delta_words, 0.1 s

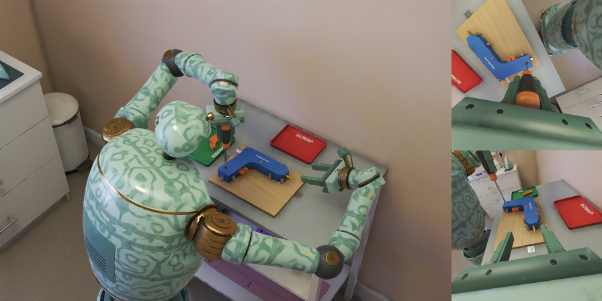R 263 1395 1313, -74 41 54, 59 1 80, 56. L -6 1315 1396, 0 100 0, -99 0 -14, 29. Base. Camera 1514, 0 70 71, 100 0 0

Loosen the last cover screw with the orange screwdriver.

R left 4 up 1 tipnear 18 cw 8 tipleft 5 open 12 L right 1 up 3 tipaway 0 close 29 B500500500
